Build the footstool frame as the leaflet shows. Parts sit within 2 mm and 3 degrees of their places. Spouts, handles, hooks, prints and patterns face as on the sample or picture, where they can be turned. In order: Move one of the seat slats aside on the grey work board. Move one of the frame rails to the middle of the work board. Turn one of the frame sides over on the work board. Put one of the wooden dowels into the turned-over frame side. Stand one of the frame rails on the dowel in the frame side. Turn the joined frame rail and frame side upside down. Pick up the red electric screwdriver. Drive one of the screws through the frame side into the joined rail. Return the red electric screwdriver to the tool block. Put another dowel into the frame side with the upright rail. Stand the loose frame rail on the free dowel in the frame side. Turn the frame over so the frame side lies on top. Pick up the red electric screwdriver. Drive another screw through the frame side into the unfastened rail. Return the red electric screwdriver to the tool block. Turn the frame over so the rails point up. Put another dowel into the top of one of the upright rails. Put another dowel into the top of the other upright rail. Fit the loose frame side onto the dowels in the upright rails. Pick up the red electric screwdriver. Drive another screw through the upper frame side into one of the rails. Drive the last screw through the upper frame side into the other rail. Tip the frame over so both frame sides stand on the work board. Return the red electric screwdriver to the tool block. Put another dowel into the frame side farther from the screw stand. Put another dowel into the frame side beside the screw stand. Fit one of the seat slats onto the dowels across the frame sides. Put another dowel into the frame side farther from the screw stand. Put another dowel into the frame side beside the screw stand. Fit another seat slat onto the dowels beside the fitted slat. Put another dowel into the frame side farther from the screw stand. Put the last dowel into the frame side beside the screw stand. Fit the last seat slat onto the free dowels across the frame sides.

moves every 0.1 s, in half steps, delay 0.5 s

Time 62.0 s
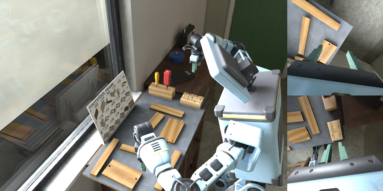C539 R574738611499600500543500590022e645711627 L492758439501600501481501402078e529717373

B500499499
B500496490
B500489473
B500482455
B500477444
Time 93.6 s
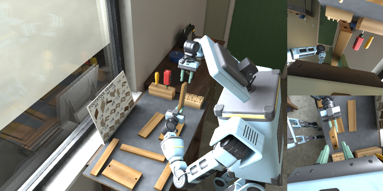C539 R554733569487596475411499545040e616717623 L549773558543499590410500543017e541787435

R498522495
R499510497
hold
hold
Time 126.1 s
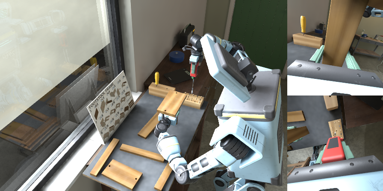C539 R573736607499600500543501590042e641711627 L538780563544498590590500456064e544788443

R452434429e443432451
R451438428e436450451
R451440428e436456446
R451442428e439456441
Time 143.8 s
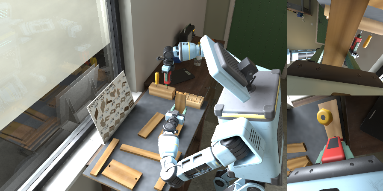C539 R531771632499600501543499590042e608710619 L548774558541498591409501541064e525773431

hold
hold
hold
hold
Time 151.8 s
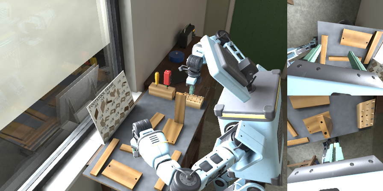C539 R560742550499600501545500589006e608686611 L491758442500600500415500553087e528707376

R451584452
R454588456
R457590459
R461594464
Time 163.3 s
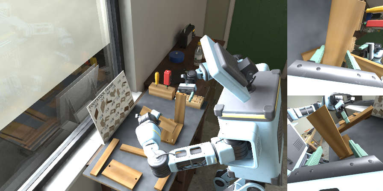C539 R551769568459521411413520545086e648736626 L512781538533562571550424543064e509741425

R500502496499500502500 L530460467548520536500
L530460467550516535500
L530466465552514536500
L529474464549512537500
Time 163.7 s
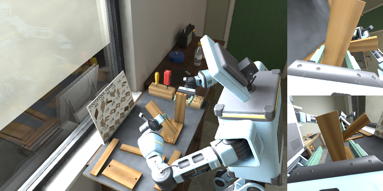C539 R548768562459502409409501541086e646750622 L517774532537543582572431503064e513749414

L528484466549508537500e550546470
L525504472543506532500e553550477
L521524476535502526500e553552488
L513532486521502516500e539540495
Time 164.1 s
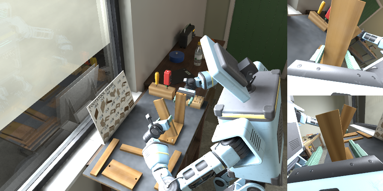C539 R548768561459500409409499541086e646752621 L523765525540522589586458471064e521758404

L504526495
L502514501502500501500
hold
hold
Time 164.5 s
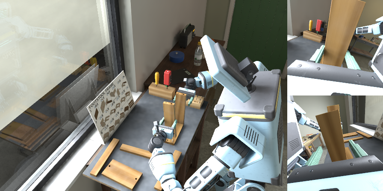C539 R548768561459500409409499541086e646752621 L528764518542503591591493459064e532769397

hold
hold
hold
hold
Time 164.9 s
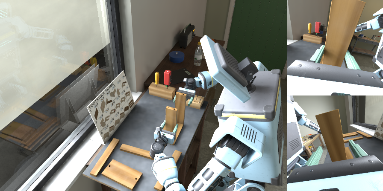C539 R548768561459500409409499541086e646752621 L530769517542499591591500458064e537774397

L496502498499498502500
L494504498497498501500
L497506497
L498506499
L500508500500498500500
L500512500
L500514500
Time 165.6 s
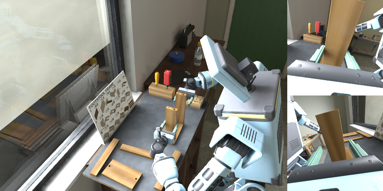C539 R548768561459500409409499541086e646752621 L529769517541499591591500459064e537774396

L500516500
L500518500
L500520500
L500522500
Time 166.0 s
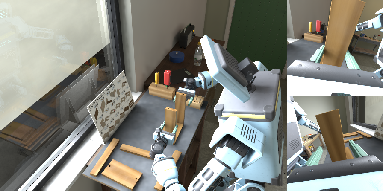C539 R548768561459500409409499541086e646752621 L529771516540500592592500460064e538774396

L500524500
L500524500
L500530500
hold
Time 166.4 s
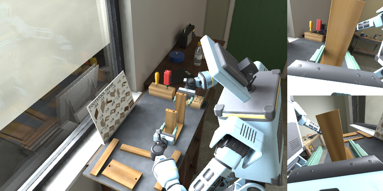C539 R548768561459500409409499541086e646752621 L529774516540500592592500460064e539776396

L500530500
L500530500495500502500
hold
hold
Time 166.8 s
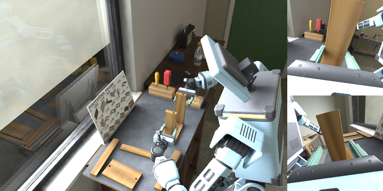C539 R549768561459500409409499541086e646752621 L529775516540499592592500460064e540777397

L500518500
R497500501 L500510500492500503510
R495508491 L500506500
R493518482e497528486 L502504501495500502500
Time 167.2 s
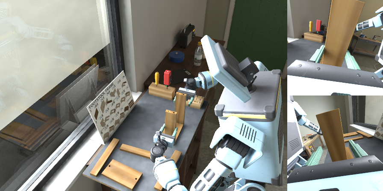C539 R549768561459500409409499541086e646752621 L529775516540497591591500460064e541778398

R488528467500502500500e493548475 L505496509e490490502
R483536460e487556470 L508494517
R483532464e486548472 L507496518
R487524475e489538476 L506500516
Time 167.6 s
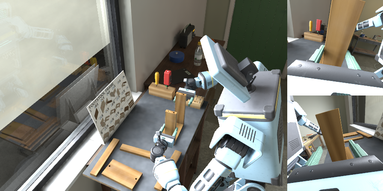C539 R548769561459500409409499541086e646752621 L529776516540499591591500460073e541778397

R493514486
hold
hold
R500500500500500500460 L500500500500500500460
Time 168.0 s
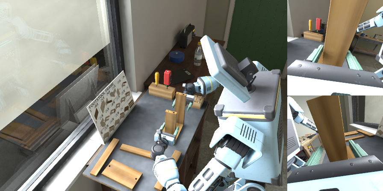C539 R545775553458500409409499542086e644761617 L530775519540500591591500460074e539777398

R500500500500500500460 L500500500500500500460
R500500500500500500460 L500500500500500500460
R500500500500500500460 L500502500500500500460
R500500500500500500490 L500502500500500500490
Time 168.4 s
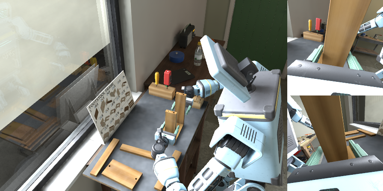C539 R544777551458500409409499542086e643766613 L531775520540500591591500460074e538777399

R500500500500500500490 L500502500500500500490
R500500500500500500490 L500502500500500500490
hold
hold
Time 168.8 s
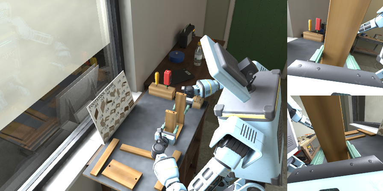C539 R544777551458500409409499542064e643766613 L531775520540500591591500460064e538777399

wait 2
R500490500 L500490500
R500478500499500497500e502500501 L500478500499500497500
R500462500493500486500e503500499 L497462501494500484500
R499458502486500472500e503500499 L495460502487500470500
R497464503481500459500e498500499 L492464503481500459500
R495476502476500450500e496498500 L491478505476500450500
R495486502475500448500e496500500 L489486504474500445500
R495490502476500446500e495498502 L492492503476500446500
R495494502475500443500e494496504 L492498503475500443500
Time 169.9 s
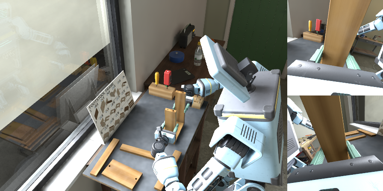C539 R544773551458500409410505542064e643766614 L530771520540500591591494460064e537775399

R495494502474502445500e496498500 L492498503475500443500
R495498502474502445500 L491500505474502445500
R494500504474502445500e496500500 L491502505474500445500
R494500504474500445500 L492504503474500445500e496498505
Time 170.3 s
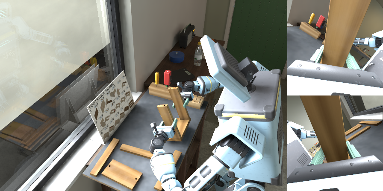C539 R543767552458500409418543538064e643765614 L528765521541500591582457463064e531769399

R493500501475500443500e494504498 L492506503475500443500
R495500502475502443500 L492506503475500443500e501504507
R495504502474502445500e496502498 L494508504474502445500e503508508
R492504503474502445500e495508496 L494506504474500445500e501506507
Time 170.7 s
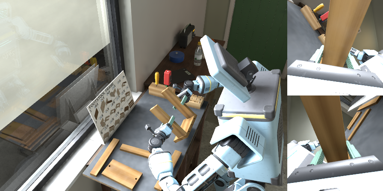C539 R542766552457501409445579526064e642764614 L527765522541500591556421475064e528766399

R492504503475500443500 L494508504473500442500e501506507
R492504503475502443500e494502499 L494506504473500442500e501506507
R492504503474502445500 L495506502474500445500e503508508
R492508503474502445500e495506496 L495508502474500445500
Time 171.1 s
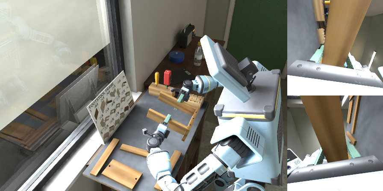C539 R540767553457501410483598509064e640764614 L525767523541500591517402492064e527765400

R491504505475502443500e493506495 L494506504475500443500e497502507
R491506505475502443500e494500499 L494508504473502442500e499504508
R492506503475502443500e494502498 L495508502472502444500e501506507
R492506503475500443500 L495506502474500445500e501504507
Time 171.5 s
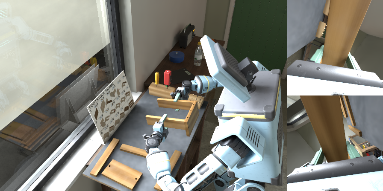C539 R539767553457501409524596489064e639765614 L523768524542500591475404511064e527767402

R492508503476500444500e493506495 L495510502475500443500e501506507
R492508503476502444500 L495508502474500445500e501506507
R492510503476502446500e493504497 L495508502473502447500e503508508
R492510503479500454500e493506495 L497508503477500453500e503506508
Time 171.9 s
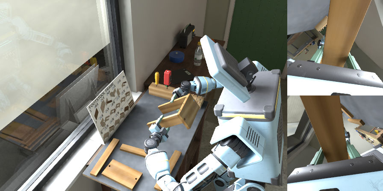C539 R537769554457500410560574471064e638766613 L522771524542500591439426528064e527768403

R494512504483500460500 L497510501481500459500
R497512501489500471500 L497510501486500472500
R498512499494500484500 L500510500492500483500
R500508500499500493500 L500506500
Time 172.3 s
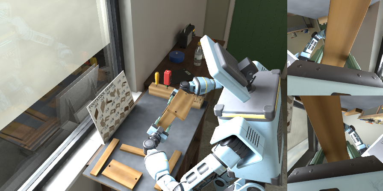C539 R535770555457500410584536460064e636767612 L520773525543500590415464540064e528769405

R500502500
hold
hold
R500508500503500499500 L500506500
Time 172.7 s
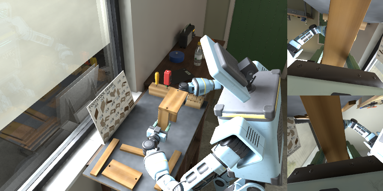C539 R534773556456499410590504456064e635768611 L520775525543500590410496543064e528769406

R500516500 L502514501501500498500e512518507
R501520498 L502518501e516524509
R501518498503500499520 L500516500e512518507
L500508500
R500504500503500499500
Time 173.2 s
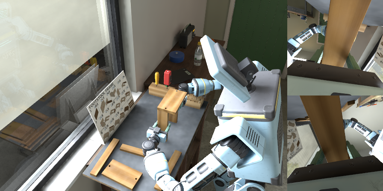C539 R534774556456499410590501456064e635768611 L520776525543500590410500543064e528770406

hold
R501500503
R504492506
R506480511
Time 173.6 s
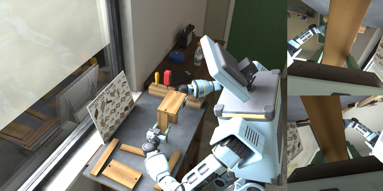C539 R534777556456500410590501456068e635769610 L519780525543499590410500543064e530773407

R511460524
R516444538504500502500e521480516
R523438553514500504500e523468523
R525440568523498508500
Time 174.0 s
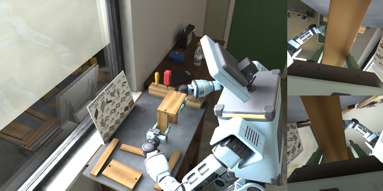C539 R534778556456501410590501456084e635769610 L519780525543499590410500543064e531773407

R523446578534496513500
R523454582542494514484
R523460582546492516500
R521462583547490516500
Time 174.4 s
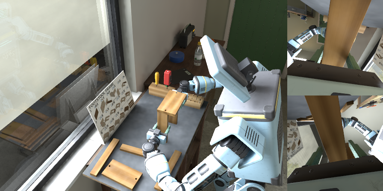C539 R536770561456502410590502456084e637766613 L519780525543499590410500543064e531773407

R516468579548488514500
R510472576551484513500
R506474572553480514500
R500476565553478514500
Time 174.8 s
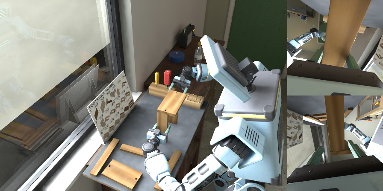C539 R541758577458520412590519461074e642754620 L519780525543499590410500543064e531773407

R493480560553476512500
R488482558552472510500
R483486554551468507500e444456498
R481486548550468505500
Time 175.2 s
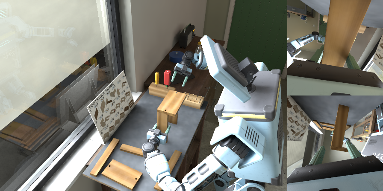C539 R545751594461546420589540480068e640743624 L519780525543499590410500543064e531773407

R478488545549466502500
R475492542548464499500
R473492541549460497500e448448488
R473494541545460496500e457438488
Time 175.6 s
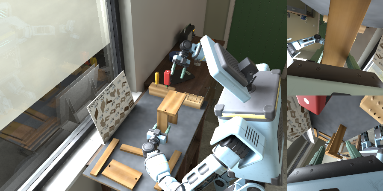C539 R544746608469571437585550515068e631736625 L519780525543499590410500543064e531773407

R475498542544460493500e459444484
R473502541542460490500
R476516535536462487500
R481526529529470489500
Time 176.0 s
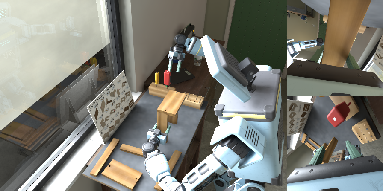C539 R540744618481590461576539553068e618726623 L519780525543499590410500543064e531773407

R490528518518482493500
R497524507508492497500
R499516502
hold
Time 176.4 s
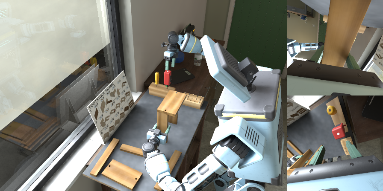C539 R534743627494599489556512582068e609715619 L519780525543499590410500543064e531773407

hold
hold
hold
hold
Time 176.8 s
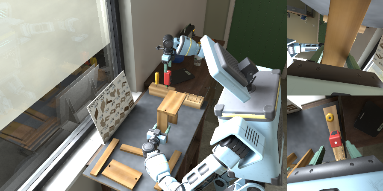C539 R531748631501600503543497590068e604715617 L519780525543499590410500543064e531773407

hold
R501512503497500501500
R502528505497502503500
R502546505497502503500
R499558502
R499568502
R499574502
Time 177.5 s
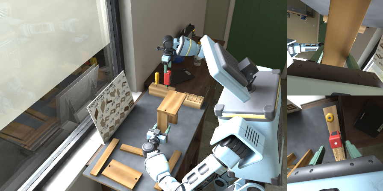C539 R531749631501600503543497590068e604716617 L519780525543499590410500543064e531773407

R500560500e507522503
R500542500e506512502
R500520500
R500508500
